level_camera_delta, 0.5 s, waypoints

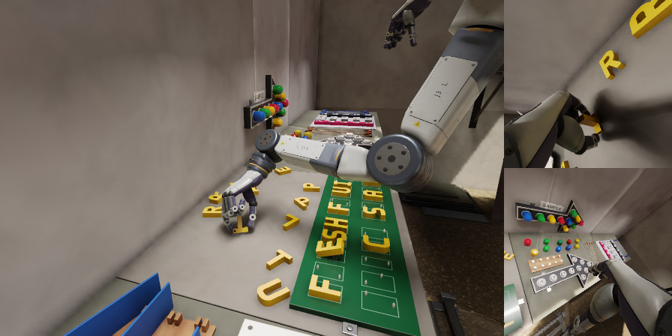R 488 -48 1015, 0 100 0, -25 0 97, 96, tips 15 -12 123, 21 106 124, 4 106 125, -13 107 122, -28 104 102. L -42 388 636, 8 89 -45, 99 0 17, 22, tips 15 -21 125, 15 -73 125, 7 -43 74, -10 -40 66, -21 -39 60. Base. Camera 413, -1 34 94, 100 3 0

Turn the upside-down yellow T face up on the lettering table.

R500500500 L500502501459500493500t500500500i500500500m500500500l501500500 B500500500
